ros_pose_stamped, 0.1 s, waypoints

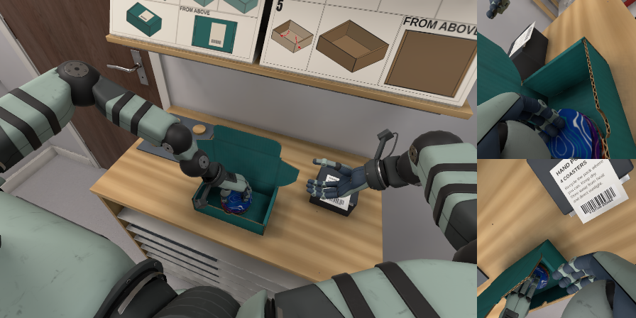R 476 -300 201, -1 100 -9, -3 -9 -100, 64, tips 12 1 104, 17 77 105, 3 77 105, -10 78 102. L 425 -115 43, 1 0 -100, -54 84 0, 37, tips 12 -15 104, 18 -64 105, 3 -64 105, -11 -65 102. Base. Camera 80 -249 645, 62 23 -75, 37 -93 2
right_pose: {position: {x: 0.4758, y: -0.2997, z: 0.2007}, orientation: {x: -0.738, y: 0.011, z: 0.014, w: 0.675}}
right_gripper: {position: 0.0642}
right_thumb: {thumb_x: 0.0122, thumb_y: 0.0006, thumb_z: 0.1044}
right_index: {index_x: 0.0175, index_y: 0.0774, index_z: 0.1053}
right_middle: {middle_x: 0.0033, middle_y: 0.0774, middle_z: 0.1052}
right_ring: {ring_x: -0.0104, ring_y: 0.0777, ring_z: 0.1024}
left_pose: {position: {x: 0.4248, y: -0.1152, z: 0.0426}, orientation: {x: -0.282, y: 0.959, z: -0.001, w: 0.004}}
left_gripper: {position: 0.0368}
left_thumb: {thumb_x: 0.0124, thumb_y: -0.0146, thumb_z: 0.1045}
left_index: {index_x: 0.0178, index_y: -0.0644, index_z: 0.1051}
left_middle: {middle_x: 0.0035, middle_y: -0.0636, middle_z: 0.1049}
left_ring: {ring_x: -0.0106, ring_y: -0.0647, ring_z: 0.1024}
base: {forward: 0.0000, left: 0.0000, turn_left: 0.000}

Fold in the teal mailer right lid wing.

right_pose: {position: {x: 0.4810, y: -0.2977, z: 0.2018}, orientation: {x: -0.733, y: 0.090, z: 0.042, w: 0.673}}
right_gripper: {position: 0.0643}
right_index: {index_x: 0.0174, index_y: 0.0776, index_z: 0.1053}
right_middle: {middle_x: 0.0033, middle_y: 0.0776, middle_z: 0.1052}
right_ring: {ring_x: -0.0104, ring_y: 0.0779, ring_z: 0.1024}
left_pose: {position: {x: 0.4236, y: -0.1136, z: 0.0342}, orientation: {x: -0.275, y: 0.961, z: -0.002, w: 0.005}}
left_gripper: {position: 0.0348}
left_thumb: {thumb_x: 0.0133, thumb_y: -0.0171, thumb_z: 0.1047}
left_index: {index_x: 0.0175, index_y: -0.0647, index_z: 0.1059}
left_middle: {middle_x: 0.0035, middle_y: -0.0638, middle_z: 0.1050}
left_ring: {ring_x: -0.0106, ring_y: -0.0654, ring_z: 0.1024}
base: {forward: 0.0000, left: -0.0001, turn_left: 0.000}
